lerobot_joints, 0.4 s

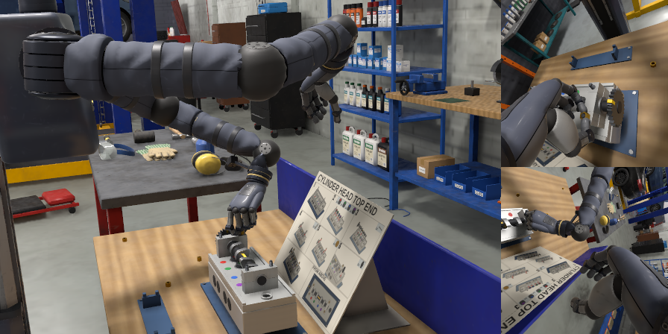R joints 84 26 -75 68 109 -70 -82, 640 -51 1234, 37 12 -92, -38 92 -4, 44, tips 15 17 124, 21 76 126, 4 76 125, -12 77 122, -27 78 110. L joints 59 22 -86 60 104 -81 -113, 473 110 925, 0 0 -100, 81 58 0, 2, tips 18 -34 106, 20 -57 108, 7 -45 63, -10 -42 56, -22 -41 51. Torso joints 900. Base. Camera 53 -1274 1452, 30 92 -23, 95 -32 -5
{"right_j1.pos": 84.3, "right_j2.pos": 25.5, "right_j3.pos": -75.0, "right_j4.pos": 68.0, "right_j5.pos": 108.6, "right_j6.pos": -69.9, "right_j7.pos": -82.4, "right_grip.pos": 46, "right_thumb_x.pos": 14.7, "right_thumb_y.pos": 16.8, "right_thumb_z.pos": 124.0, "right_index_x.pos": 21.1, "right_index_y.pos": 76.4, "right_index_z.pos": 125.7, "right_middle_x.pos": 3.6, "right_middle_y.pos": 75.9, "right_middle_z.pos": 124.9, "right_ring_x.pos": -12.2, "right_ring_y.pos": 76.9, "right_ring_z.pos": 121.9, "right_little_x.pos": -27.1, "right_little_y.pos": 78.5, "right_little_z.pos": 109.6, "left_j1.pos": 58.6, "left_j2.pos": 22.4, "left_j3.pos": -86.0, "left_j4.pos": 60.1, "left_j5.pos": 104.5, "left_j6.pos": -81.0, "left_j7.pos": -113.5, "left_grip.pos": 2, "left_thumb_x.pos": 17.7, "left_thumb_y.pos": -33.9, "left_thumb_z.pos": 106.1, "left_index_x.pos": 20.2, "left_index_y.pos": -57.2, "left_index_z.pos": 108.5, "left_middle_x.pos": 6.6, "left_middle_y.pos": -44.7, "left_middle_z.pos": 62.7, "left_ring_x.pos": -10.4, "left_ring_y.pos": -42.1, "left_ring_z.pos": 56.0, "left_little_x.pos": -21.9, "left_little_y.pos": -41.4, "left_little_z.pos": 50.8, "t1.pos": 900.1, "forward.pos": 0.0, "left.pos": 0.0, "turn_left.pos": 0.0}

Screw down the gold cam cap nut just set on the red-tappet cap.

{"right_j1.pos": 84.3, "right_j2.pos": 25.5, "right_j3.pos": -75.0, "right_j4.pos": 67.9, "right_j5.pos": 108.7, "right_j6.pos": -69.9, "right_j7.pos": -82.5, "right_grip.pos": 46, "right_thumb_x.pos": 14.6, "right_thumb_y.pos": 16.3, "right_thumb_z.pos": 124.0, "right_index_x.pos": 21.1, "right_index_y.pos": 77.2, "right_index_z.pos": 125.7, "right_middle_x.pos": 3.6, "right_middle_y.pos": 76.6, "right_middle_z.pos": 125.3, "right_ring_x.pos": -12.2, "right_ring_y.pos": 76.2, "right_ring_z.pos": 121.9, "right_little_x.pos": -27.1, "right_little_y.pos": 78.6, "right_little_z.pos": 109.6, "left_j1.pos": 59.1, "left_j2.pos": 20.6, "left_j3.pos": -86.7, "left_j4.pos": 58.4, "left_j5.pos": 103.4, "left_j6.pos": -83.7, "left_j7.pos": -117.5, "left_grip.pos": 8, "left_thumb_x.pos": 17.0, "left_thumb_y.pos": -29.2, "left_thumb_z.pos": 106.6, "left_index_x.pos": 20.1, "left_index_y.pos": -61.9, "left_index_z.pos": 108.8, "left_middle_x.pos": 6.6, "left_middle_y.pos": -44.5, "left_middle_z.pos": 62.9, "left_ring_x.pos": -10.5, "left_ring_y.pos": -42.0, "left_ring_z.pos": 55.7, "left_little_x.pos": -21.4, "left_little_y.pos": -41.4, "left_little_z.pos": 50.7, "t1.pos": 900.1, "forward.pos": 0.0, "left.pos": 0.1, "turn_left.pos": 0.0}
